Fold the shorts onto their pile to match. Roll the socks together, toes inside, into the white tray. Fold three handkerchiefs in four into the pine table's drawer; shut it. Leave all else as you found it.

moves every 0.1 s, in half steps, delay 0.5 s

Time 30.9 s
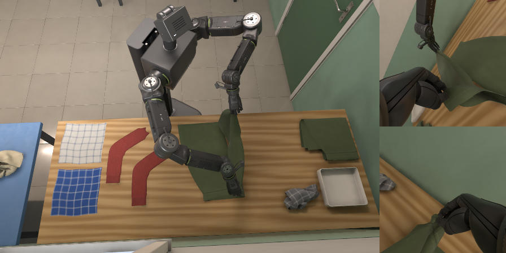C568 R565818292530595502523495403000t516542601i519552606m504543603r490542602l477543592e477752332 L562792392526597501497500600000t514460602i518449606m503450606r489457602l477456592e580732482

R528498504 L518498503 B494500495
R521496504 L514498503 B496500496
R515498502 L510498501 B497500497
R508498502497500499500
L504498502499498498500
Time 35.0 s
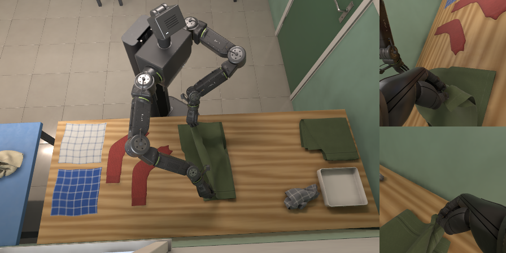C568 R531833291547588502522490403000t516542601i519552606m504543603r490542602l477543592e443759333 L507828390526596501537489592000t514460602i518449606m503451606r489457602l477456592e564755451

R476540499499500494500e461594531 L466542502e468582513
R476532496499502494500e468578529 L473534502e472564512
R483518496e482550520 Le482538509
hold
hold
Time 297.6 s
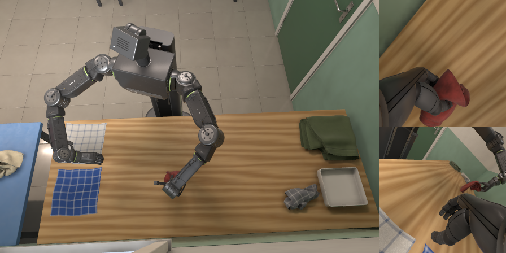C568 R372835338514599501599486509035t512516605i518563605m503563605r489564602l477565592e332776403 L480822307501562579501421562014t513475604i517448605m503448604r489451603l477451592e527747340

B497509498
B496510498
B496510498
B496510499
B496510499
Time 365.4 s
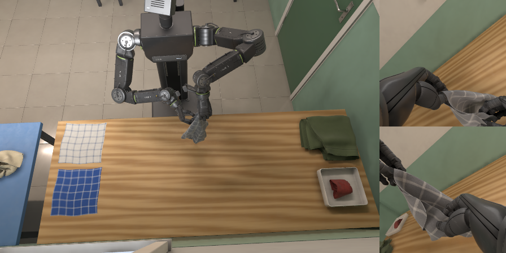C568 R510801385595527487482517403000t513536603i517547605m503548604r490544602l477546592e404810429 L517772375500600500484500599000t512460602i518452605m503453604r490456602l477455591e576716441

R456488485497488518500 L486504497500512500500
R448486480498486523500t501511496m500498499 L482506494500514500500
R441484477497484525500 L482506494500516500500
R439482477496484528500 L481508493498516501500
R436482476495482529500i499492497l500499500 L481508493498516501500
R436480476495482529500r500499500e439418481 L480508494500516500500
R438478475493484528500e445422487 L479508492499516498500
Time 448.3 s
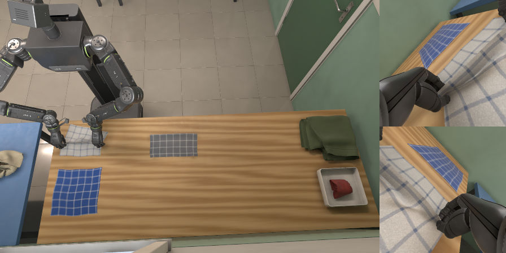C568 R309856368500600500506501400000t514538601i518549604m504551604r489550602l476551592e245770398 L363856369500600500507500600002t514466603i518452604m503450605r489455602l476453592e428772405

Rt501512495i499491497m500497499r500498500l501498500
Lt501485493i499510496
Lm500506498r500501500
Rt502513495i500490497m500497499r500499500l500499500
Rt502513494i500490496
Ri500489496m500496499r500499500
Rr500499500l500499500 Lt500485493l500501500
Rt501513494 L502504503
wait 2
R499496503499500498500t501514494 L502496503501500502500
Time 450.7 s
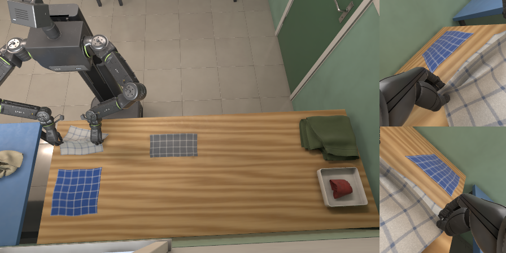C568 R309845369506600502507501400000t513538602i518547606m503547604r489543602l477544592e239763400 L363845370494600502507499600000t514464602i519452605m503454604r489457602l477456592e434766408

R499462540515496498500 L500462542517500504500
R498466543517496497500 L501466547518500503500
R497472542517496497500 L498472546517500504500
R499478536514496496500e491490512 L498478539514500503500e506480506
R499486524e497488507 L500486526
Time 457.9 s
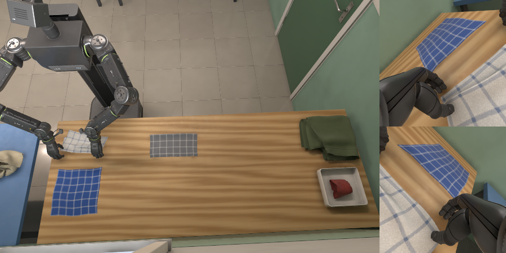C568 R309853354503599513511513401034t513516604i518563605m503563605r489564602l477565592e247765396 L364853355496599513503487599033t512483605i518438605m503438605r489437602l477435592e424766401

R500458545492500502500e482482509 L500458545i500498500m500498500
R499460540492500502500l500502500 L497460542493500497500t500502500i500498500r500498500l500498500
R499466536494500501500t500499500i500501500r500501500 L499466536494500499500
R500474531 L499474529494500499500
R500482519498500501500 L499482517
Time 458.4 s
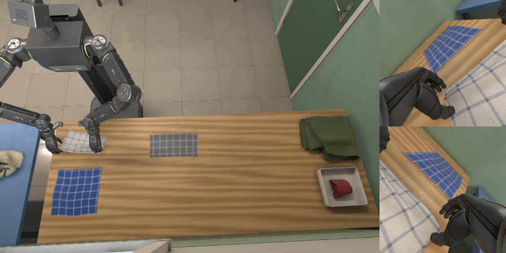C568 R309846361501600505511505401041t512513604i518566605m503566605r489567602l477568592e243763398 L363846362498600505503495600040t512487605i518435605m503434606r489434602l477432592e427763403

R501490509498500501500
hold
hold
hold
L498510497
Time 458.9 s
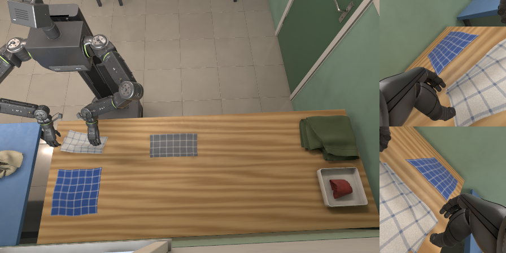C568 R309839368500600500511500401043t512511604i518567605m503567605r489568602l477570592e239760400 L363839370500600500503500600044t512489605i518433605m503433606r489432602l477430592e431760405

L495520491
L492530484
L489536479500502500500
L488540477
L489540479e474522488
L491536485499502498500
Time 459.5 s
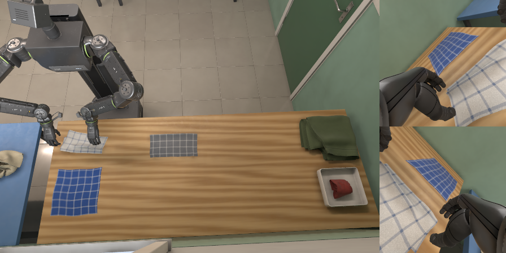C568 R309838369500600500511500401043t512511604i518567605m503567605r489568602l477570592e239760400 L363839369500600500503500600044t512489605i518433605m503433606r489432602l477430592e430761404

L494530490
L497524495
L500522500
L501518502
L501518502
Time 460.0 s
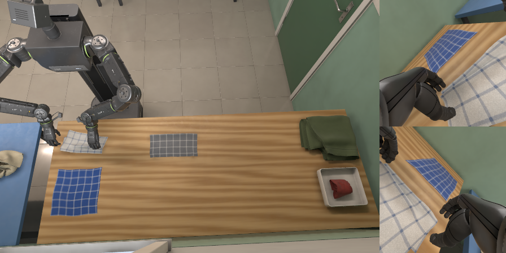C568 R309838369500600500511500401043t512511604i518567605m503567605r489568602l477570592e239760400 L361846365500600500504500600044t512489605i518433605m503433606r489432602l477430592e427765403

L499516503
L499514503
L501512502
L501512502
L501510502
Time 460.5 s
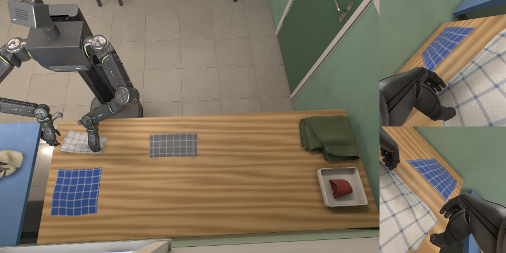C568 R309838369500600500511500401043t512511604i518567605m503567605r489568602l477570592e239760400 L360852364501600500504500600044t512489605i518433605m503433606r489432602l477430592e424769402

L499508503
Lt501499500m501500500
hold
L501506502501500502500
hold
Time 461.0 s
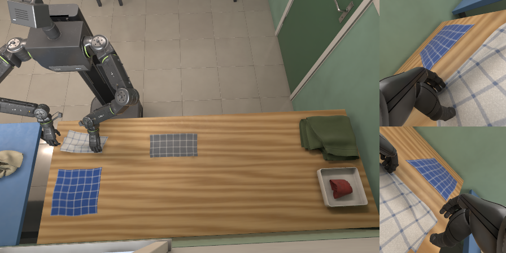C568 R309838369500600500511500401043t512511604i518567605m503567605r489568602l477570592e239760400 L360855364501600500505500600044t512489605i518432605m503433605r489432602l477430592e423771402

hold
hold
Lt502501500i500499500m500498501r500499500l500499500
L500506500t502502500i500497500m500496501r500497500l500497500
Lt502503500i500496500m500495501
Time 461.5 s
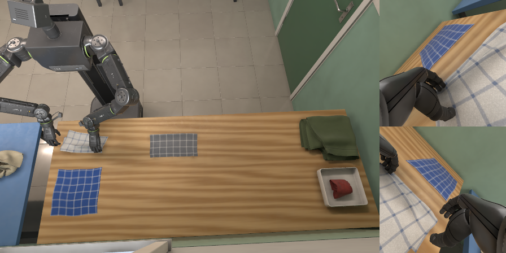C568 R309838369500600500511500401043t512511604i518567605m503567605r489568602l477570592e239760400 L360856364500600500504500600044t512489604i518433605m504433605r489432602l477430592e423771402

L499506498i500496500m500494501
L501506497t502504500i500495500m500492501r500498500l500498500
L501506497t502504500l500499500
L500506496t502506500i500493499m500491500r500497500l500499500
L500506496i500495500m500491501l500499500
L500506496t502507500i500495500m500488501r500496500l500497499
L501506497i500500501r500498500
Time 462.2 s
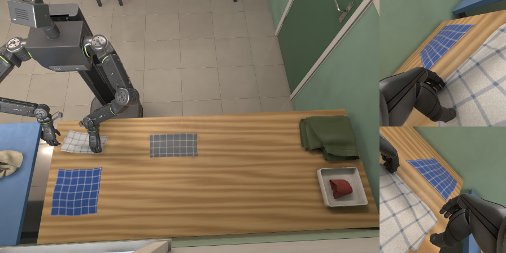C568 R309838369500600500511500401043t512511604i518567605m503567605r489568602l477570592e239760400 L360856363500600500505500600048t512491604i518430605m504431605r489429602l477427592e423771402

L502506496t502508500i500500501m500487500r500496500l500497499
L502506496t500507500i500501500m500487500l500497499e492496495
L501506494t500507500i500498500m500486500r500496500l500496499e492496495
L501504494t499507499i500496499m500487500r500496500l500496498
L501504497i500495499m500498500l500497499
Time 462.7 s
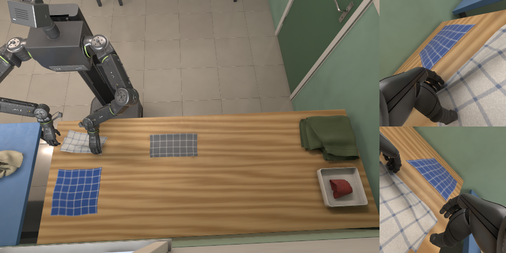C568 R309838369500600500511500401043t512511604i518567605m503567605r489568602l477570592e239760400 L360856362500600500504500600059t513496604i518422605m504427605r489425602l477424591e423771402

L502504499t499505499i500496500m500504501r501497500l500496498
L501504497m500506500
L501504497t499504499i500498500r500497500l500496498
L501504497t499502500i500499500m499505501
L502502499t499502500i500497500m499502501r500497500l499495498
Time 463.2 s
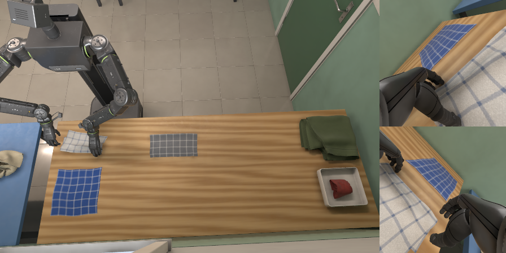C568 R309838368500600500511500401043t512511604i518567605m503567605r489568602l477570592e239760400 L360856360500600500504500600076t514505604i518421605m504411605r489420602l477421590e422770401

L502502499t499500500
L502504499i500498500m500499501r500497500
R501500502 L502504499i500499500m500498501r500497500l500498499
L502504499m500497501
Lt500498501m500496501
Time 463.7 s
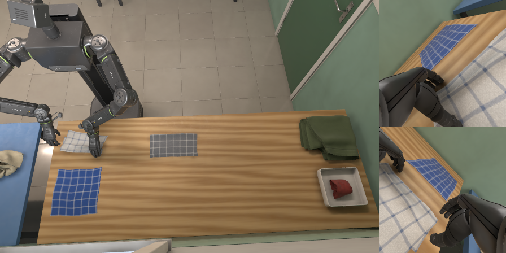C568 R309838369500600500511500401043t512511604i518567605m503567605r489568602l477570592e239760400 L360856359500600499504501600081t513510603i518416605m503416605r489416602l477417589e422770401

Lm499495501
Lm499494500
Lm499493500
Lm500493499
Lm500493500
hold
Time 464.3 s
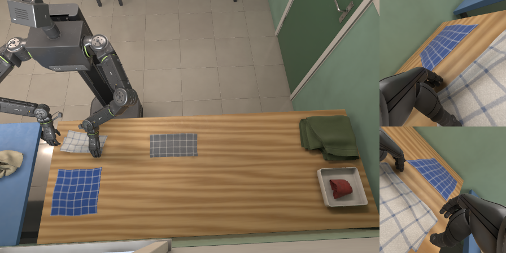C568 R309838369500600500511500401043t512511604i518567605m503567605r489568602l477570592e239760400 L360856359500600499505501600081t512510603i518413605m504417606r490412602l477414587e422770401

Lm500496500
Lt501498501m500498500
Lm500499500
L502498503497500499500t500496501i500502500m500505500r500503500l500502501
L501486506493500500500t500489502i500505501m500504500r500505500l500503502
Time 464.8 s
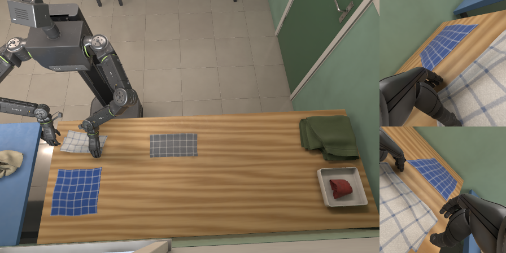C568 R309838369500600500511500401043t512511604i518567605m503567605r489568602l477570592e239760400 L360856359500600499504501600081t512509604i518413605m503412605r490412602l477414587e422770401

L501478509488500500500t500477504i500511503m500507501
L500474512487500501500t501460500i499520502m500512500r500505500l500504502
L506478517484500501500t500504499i500499499m500501500r500501500l500501501
L513484525482500502500t500513497i500495498m500503499r500503500l500502501
L524490535482500502500t500518498i500491498m500503500r500504500l500504502
L534494540484500501500t500507498i500500499m500504500l500503501e538504524
L539494544484500501500t500499499m500505500r500504500l500504502
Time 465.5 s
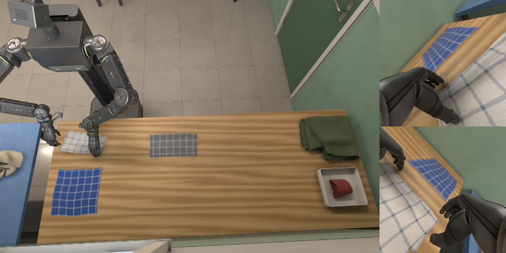C568 R309838368500600500511500401043t512511604i518567605m503567605r489568602l477570592e239760400 L360853359500600494504506600055t513489607i518424608m503417606r490418602l477418589e423770402

L542496545487500501500t500498500i500503500m500505500r500504500l500503501
L538498542489500502500t500496500i500504500r500505500l500506501
L534498536491500501500t500496500i500504500m500505500r500505500
L523498526i500504500m500504500r500504500
Lt500496500i500504500r500503500e514508515
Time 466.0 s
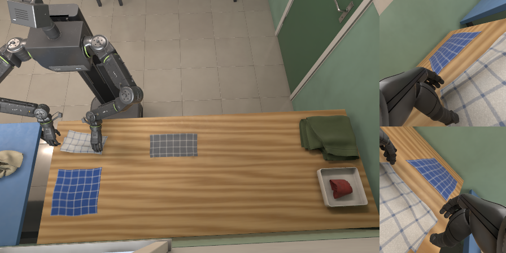C568 R309838369500600500511500401043t512511604i518567605m503567605r489568602l477570592e239760400 L364851365499599483504517598064t513499605i517422606m503422606r490422602l477422591e428771405

L504500507t500496500i500502500
Lt501482498i500509499m500505499
Lt500498500i500501500m500501500
Lt500502500m500499500
Li500497500
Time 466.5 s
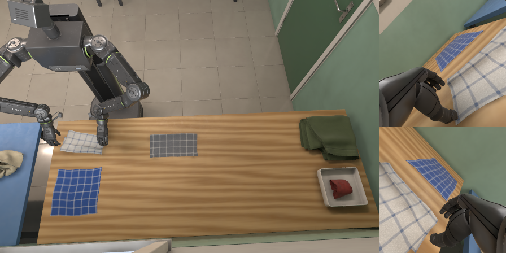C568 R309838369500600500511500401043t512511604i518567605m503567605r489568602l477570592e239760400 L371850372499597476504524597053t513494605i517427606m503429605r490429602l477428592e436773411

hold
L501500502t500501500i500501500m500501500r500501500l500501500
L502504503m500501500
L505510504t500499500i500502500m500502500r500502500l500502500e506514510
L505514504t500494500i500502500l500501500
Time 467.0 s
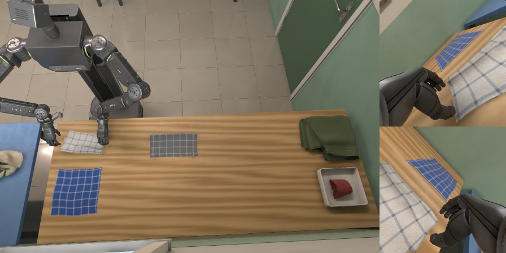C568 R309838369500600500511500401043t512511604i518567605m503567605r489568602l477570592e239760400 L371850372499597476504524597047t513490605i517430605m503430605r490430602l477428592e437773412

L506516506t500498500
L503514505
L502512503
L499510503
L498508501t500501500
hold
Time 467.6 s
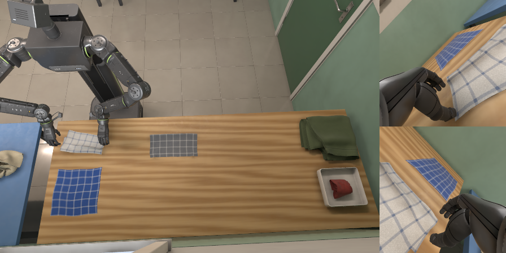C568 R309838369500600500511500401043t512511604i518567605m503567605r489568602l477570592e239760400 L372852373499597476504524597045t513489605i517432605m503432605r490431602l477430592e438775414

L500508500t500502500
hold
Lt501503500
hold
L503508501497500499500
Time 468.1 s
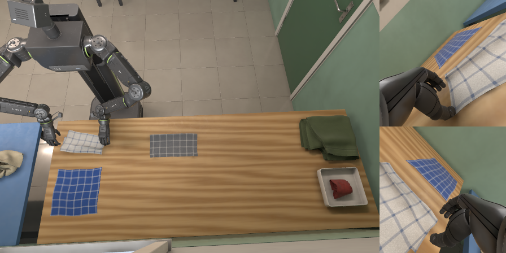C568 R309838369500600500511500401043t512511604i518567605m503567605r489568602l477570592e239760400 L372854373499597476504524597043t512488604i517433605m503432605r490432602l477430592e437777414

Lt501503501
Lt501503501
Lt501504501
L499508503
L499508506
L497508511t501505501
L496508517
L495508519498498501500t502507501e501520509
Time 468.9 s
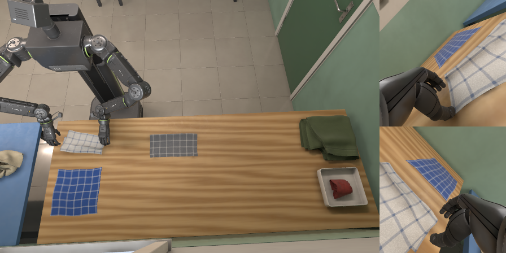C568 R309838369500600500511500401043t512511604i518567605m503567605r489568602l477570592e239760400 L372854373499597476504524597043t513488604i517433605m503432605r490432602l477430592e437777414

L493508523t502510501e501526513
L491506524500498500500t503512501e500524512
L492506526500498500500t503513501
L492508526500498500500t503514500
L493508523t503514500
L493508523500498500500t503515500
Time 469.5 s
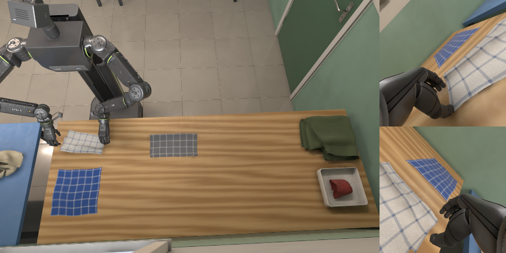C568 R309839369500600500511500401043t512511604i518567605m503567605r489568602l477570592e239760400 L371854375499597476504524597038t512483604i517433605m503432605r490432602l477430592e437778415

L493508523
L494508520500498500500t502515500
L496508517
L498510513t502515499e498518508
L499510510498498501500
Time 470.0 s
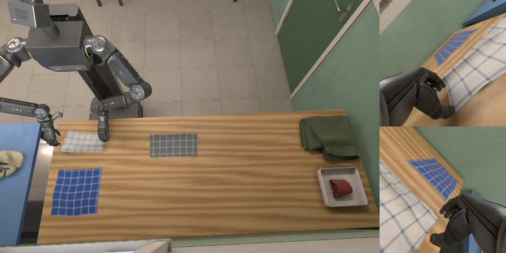C568 R309838369500600500511500401043t512511604i518567605m503567605r489568602l477570592e239760400 L370854379499597476503524597041t512486604i517433605m503432605r490432602l477430592e438781416

Lt502515499
hold
hold
hold
R501506513t500503500i500499500m500499500r500498500l500498500
